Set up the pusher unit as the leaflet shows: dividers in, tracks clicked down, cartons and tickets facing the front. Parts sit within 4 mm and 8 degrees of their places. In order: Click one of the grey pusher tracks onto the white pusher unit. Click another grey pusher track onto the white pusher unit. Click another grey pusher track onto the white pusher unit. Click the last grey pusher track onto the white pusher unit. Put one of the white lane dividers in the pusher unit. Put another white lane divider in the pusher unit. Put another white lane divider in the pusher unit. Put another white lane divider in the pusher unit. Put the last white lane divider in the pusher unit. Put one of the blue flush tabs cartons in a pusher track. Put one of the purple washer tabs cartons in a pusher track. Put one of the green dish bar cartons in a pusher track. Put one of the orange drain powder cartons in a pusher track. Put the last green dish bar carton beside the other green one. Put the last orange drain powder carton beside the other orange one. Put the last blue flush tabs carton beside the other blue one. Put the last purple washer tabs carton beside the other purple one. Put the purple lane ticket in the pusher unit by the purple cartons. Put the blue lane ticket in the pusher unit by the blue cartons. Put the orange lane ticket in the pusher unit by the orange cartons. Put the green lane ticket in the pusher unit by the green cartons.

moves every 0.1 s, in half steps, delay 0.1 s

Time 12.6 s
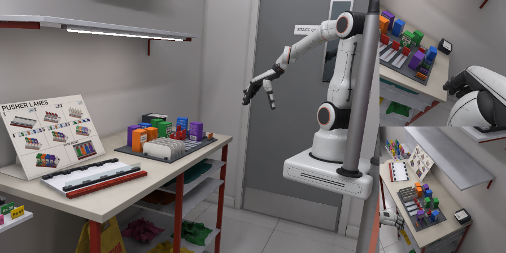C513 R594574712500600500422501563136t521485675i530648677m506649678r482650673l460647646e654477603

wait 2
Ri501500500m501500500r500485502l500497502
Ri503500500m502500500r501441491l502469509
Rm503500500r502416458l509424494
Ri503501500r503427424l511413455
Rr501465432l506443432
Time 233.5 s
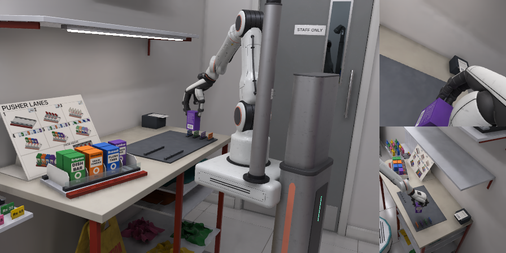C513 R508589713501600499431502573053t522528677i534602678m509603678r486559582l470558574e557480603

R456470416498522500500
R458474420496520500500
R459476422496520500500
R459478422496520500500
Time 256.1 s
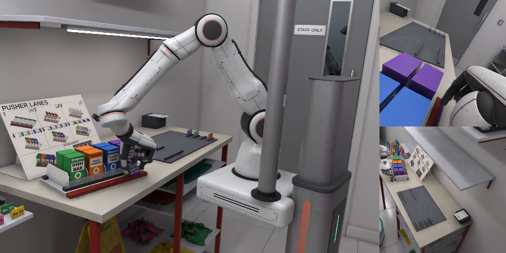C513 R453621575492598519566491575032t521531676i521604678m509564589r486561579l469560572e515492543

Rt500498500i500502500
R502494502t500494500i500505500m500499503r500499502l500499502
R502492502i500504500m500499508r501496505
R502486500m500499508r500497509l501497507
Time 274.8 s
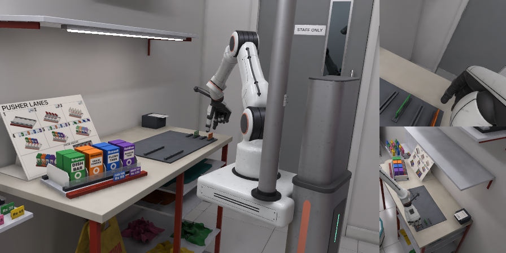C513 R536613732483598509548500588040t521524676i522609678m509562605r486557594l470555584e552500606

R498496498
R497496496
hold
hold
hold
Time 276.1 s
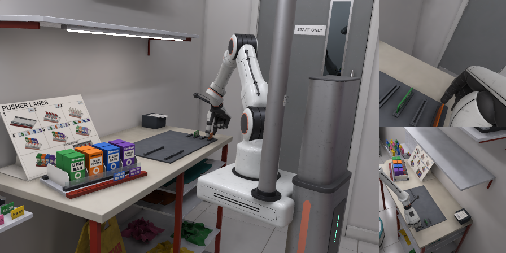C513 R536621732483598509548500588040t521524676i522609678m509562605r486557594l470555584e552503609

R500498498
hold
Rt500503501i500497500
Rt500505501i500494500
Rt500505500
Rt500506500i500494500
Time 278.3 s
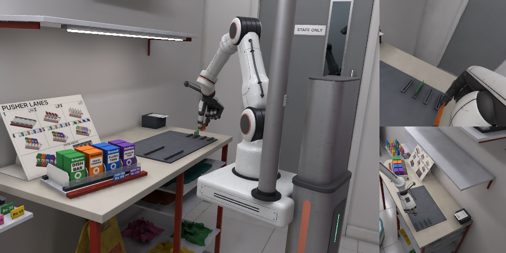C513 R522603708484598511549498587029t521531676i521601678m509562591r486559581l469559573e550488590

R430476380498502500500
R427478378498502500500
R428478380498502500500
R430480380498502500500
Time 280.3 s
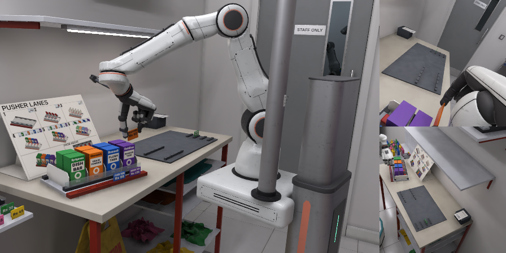C513 R445587577493597523561486578030t521531676i521601678m509564589r485560580l469559572e526485544

R433546389500506498500
R438564396500504498500
R445578407500504500500
R457588428498504500500
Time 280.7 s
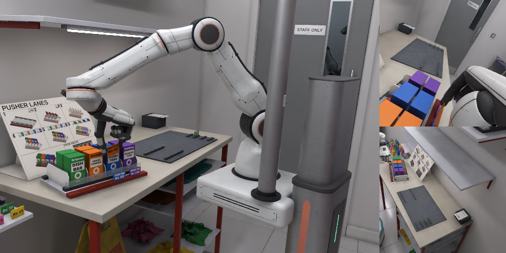C513 R434598557496596526564483575030t521531676i521601678m509564589r485560580l469559572e511495536

R472586452498502500500t500515497r500501499
R487566478
R495544491
R498520498
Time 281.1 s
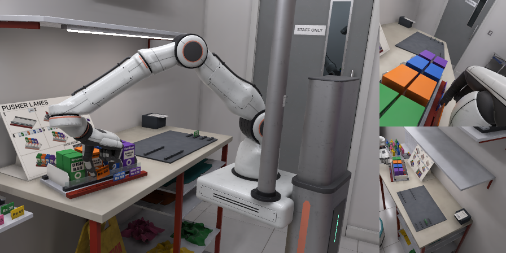C513 R428614548498596527565481574030t521531676i521601678m509564589r486561579l469559572e499508529

R500504500498500502500
R502498500
hold
hold
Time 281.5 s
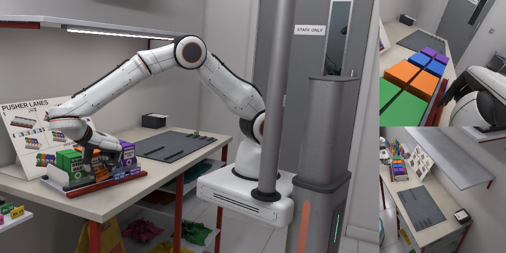C513 R428615547497597526565482574030t521531676i521601678m509564589r486561579l469559572e498509529

hold
R504498502
hold
R504498502
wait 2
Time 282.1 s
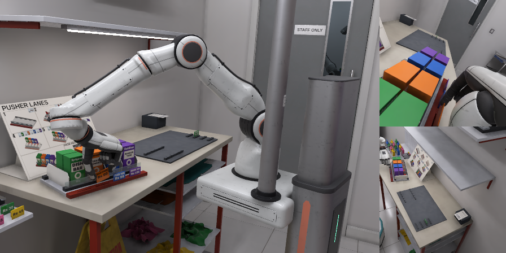C513 R428615548497597526565483574030t521531676i521601678m509564589r486561579l469559572e498508529

hold
R502510500
R502520500500500498500
R502520502
R500512502
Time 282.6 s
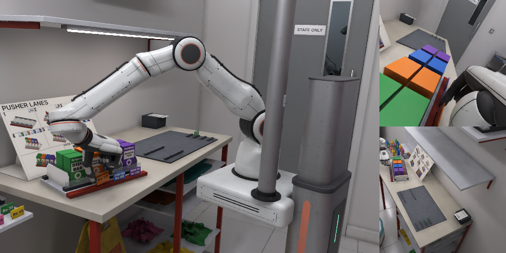C513 R428618548498597526565482574030t521531676i521601678m509564589r486561579l469559572e497510529

R500506498
R500502496498500502500
R502502500495500505500
R503502504491500507500
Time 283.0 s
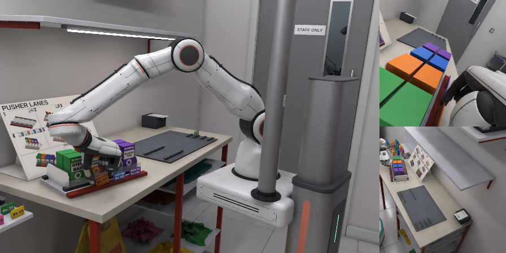C513 R428620547497597525565483574030t521532676i521601678m509564589r486561579l469559572e496511528

R505502505491500507500
R506502503493500507500
R504500502495500505500
hold
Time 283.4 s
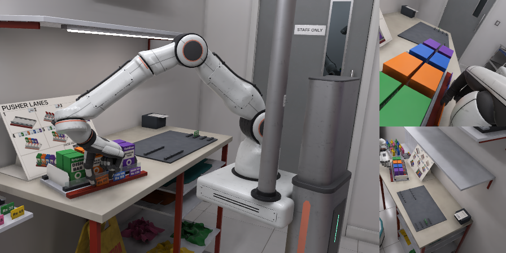C513 R428621548492598520566490575030t521532676i521601678m509564589r486561579l469559572e499507530

R502498500
hold
Rt501511498i502488498
Rt500504499i501496499
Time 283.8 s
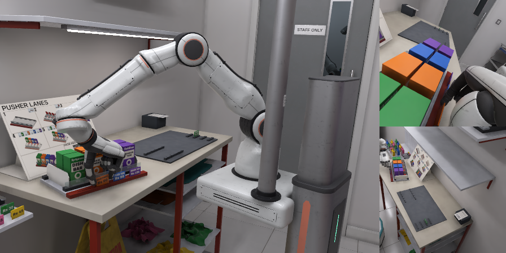C513 R428621548492598519566491575030t521532676i521601678m509564589r486561579l469559572e499507531

R502500500t500499500i500501500
R502498500t500499500
R502496502t500498500i500501500
R502494502t500497500i500502500
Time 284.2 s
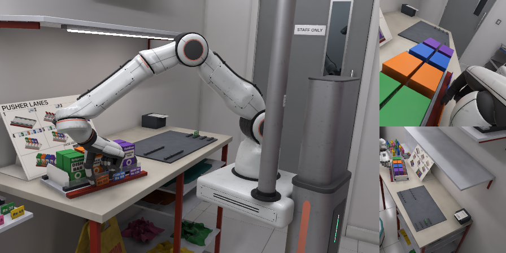C513 R428621548492598519566491575032t521530676i521604678m509564589r486561579l469559572e499507531

R502494500t500494500i500506500m500499502r500499502l500499502
R502492500i500505500m500499508
R502488500t501496500m500497511r500497509l501497507
R504480500m500498511r500498506l501498505
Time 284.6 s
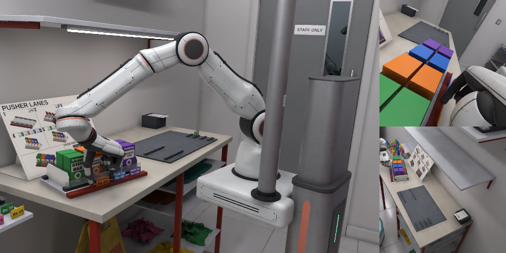C513 R428619548492598519566491575040t521524676i521609678m509562596r486559583l469558575e500506531

R504472500m500500508l502497505
R502462500m500501505r500500503l501498504
R504454502
R511444511r500500503
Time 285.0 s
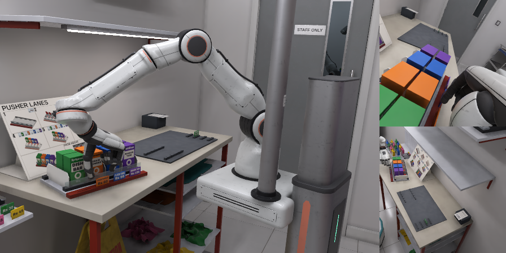C513 R428613548492598519566491575040t522524676i521609678m509562604r486558588l470554581e502504531

R521436527500498500500m500500501r500500503l501500502
R540432553498496502500r500500503l501501502
R557434580498496502500r500500503
R567444597500496502500l500501501
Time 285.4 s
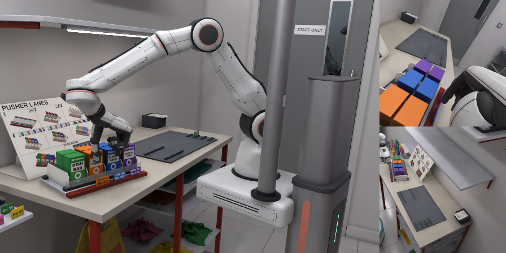C513 R434600556490598517564493576041t522524676i521609678m509562605r486558592l470555583e511495536

R570456605500496500500l500501501
R571466610500496500500
R570474616500496500500
R568482617
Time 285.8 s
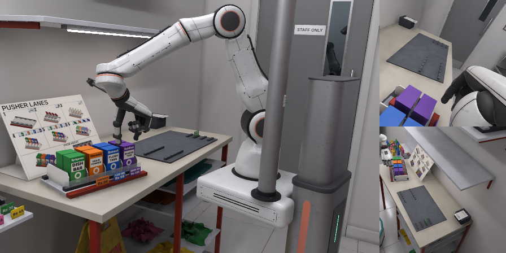C513 R448591579488598515561495579041t521524676i521609678m509562605r486558593l470556584e528484545

R566488617502498500500
R566494621502496500500
R564498621
R559502622502498500500
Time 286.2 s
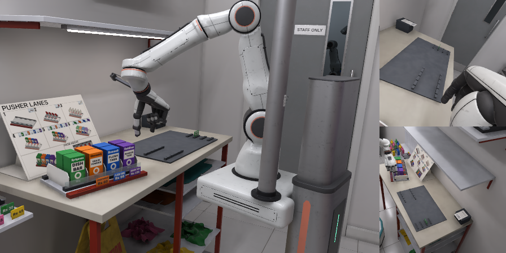C513 R461589604487598513559497581041t521524676i521609678m509562605r486558593l470556585e543479551

R559506626502498500500
R559508626502496500500
R559512626
R557514626504498500500
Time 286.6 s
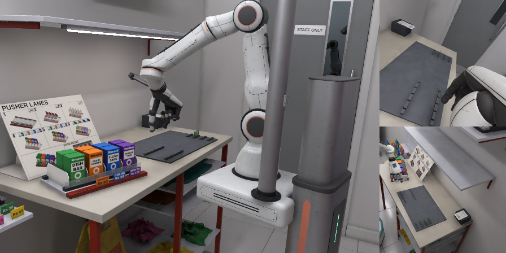C513 R473591631486598511556498583041t521524676i521609678m509562605r486558593l470556585e548478554

R553516624504498502500
R553516624502498502500
R553516624502498500500
R553520627504496500500
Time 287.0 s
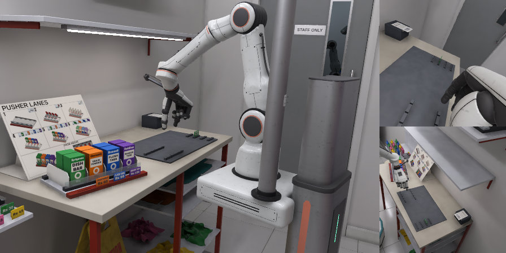C513 R484594657485598510554500584041t521524676i521609678m509562605r486558593l470556585e547479561

R551520623
R551520625504498500500
R549520625502498500500
R551520625502498500500
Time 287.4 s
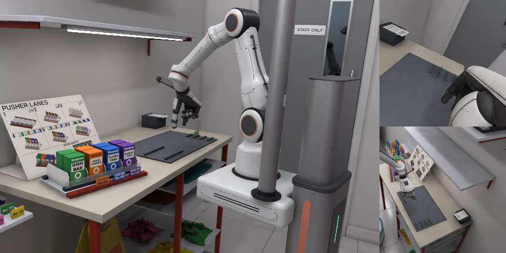C513 R495599688484598509552501586041t521524676i521609678m509562605r486558593l470556585e543485578

R549520623504498500500
R551520625504498500500
R551520625504496500500
R549520621
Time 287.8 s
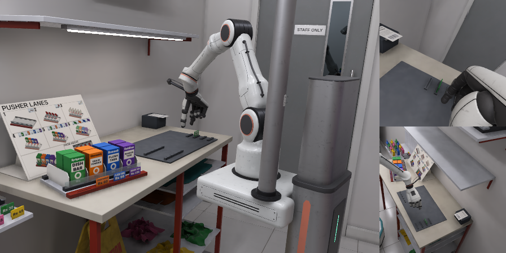C513 R504603711483598508550502587041t521524676i521609678m509562605r486558593l470556585e542491591

R549522621504498500500
R545526608
R541528592
R529528558
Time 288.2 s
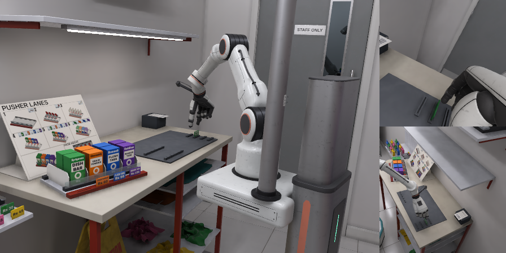C513 R513608735483598507548502588041t521524676i521609678m509562605r486558593l470556585e543503608

R518524532
R506512513
R502504502
hold
